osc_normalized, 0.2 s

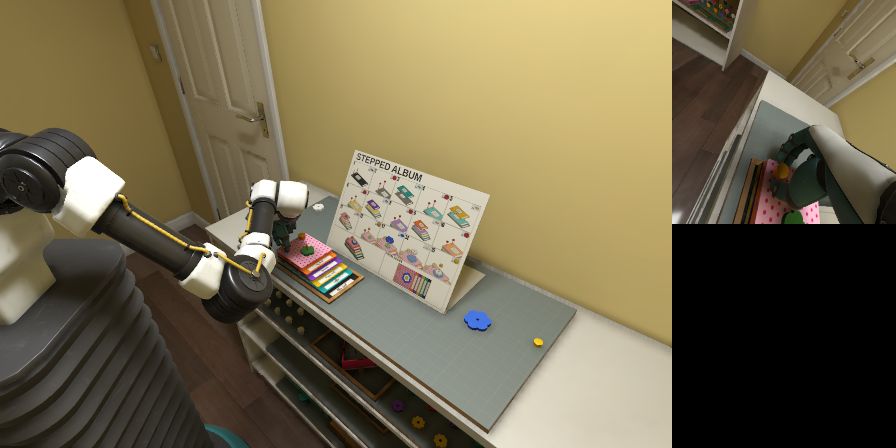R 425 -370 885, -1 -1 -100, 82 57 -1, 26, tips 15 26 124, 23 67 125, 6 67 125, -10 40 66, -21 39 60. Base. Camera -468 -675 1558, 82 14 -56, 11 -99 -8

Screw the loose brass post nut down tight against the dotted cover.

[0.006, -0.004, -0.002, -0.001, -0.002, 0.557, 0.46, 0.000, 0.000, 0.000, 0.000, 0.000, 0.000, 0.000, 0.000, 0.000, 0.000, 0.000, 0.000, 0.000, 0.000, 0.000, 0.000, 0.000, 0.000]
